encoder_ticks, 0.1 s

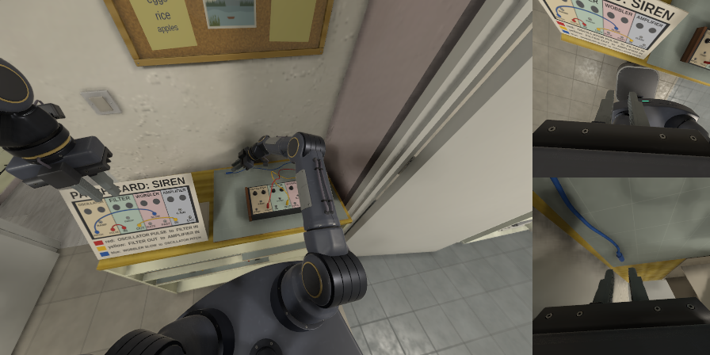R joints 11 69 1 54 37 51 74, 688 -118 60, 27 72 -64, -94 35 0, 22. L joints -32 4 -11 85 -18 98 19, 374 205 430, 0 0 -100, 0 -100 0, 22. Torso joints 517. Base. Camera 43 -30 745, 58 -24 -77, -39 -92 0
2169,2833,2064,2668,2475,2629,2894,22,1687,2092,1923,3012,1838,3166,2264,22,517,0,0,2048

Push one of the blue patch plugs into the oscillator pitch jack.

2157,2877,2066,2631,2477,2615,2898,22,1687,2092,1923,3012,1838,3166,2264,22,517,0,0,2048
